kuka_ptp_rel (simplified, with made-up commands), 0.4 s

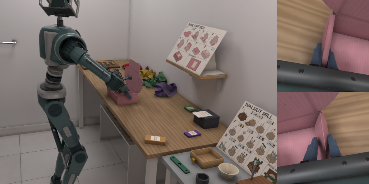R joints 51 37 -85 110 20 -70 81, 473 -102 858, 58 8 -81, 4 -100 -7, 25. L joints 46 35 -84 105 15 -71 80, 474 116 830, 59 -1 -81, -1 -100 1, 9. Torso joints 462. Base. Camera -277 -1862 1586, 40 85 -34, 91 -40 6

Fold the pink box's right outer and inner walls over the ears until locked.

R: PTP_REL {A1 -1.51, A2 -0.96, A3 -1.37, A4 -1.86, A5 -5.05, A6 -0.98, A7 2.10}
R: GRIP(7.4)
L: PTP_REL {A1 0.05, A2 -0.06, A3 0.02, A4 -0.17, A5 0.15, A6 0.09, A7 -0.10}
L: GRIP(0.0)
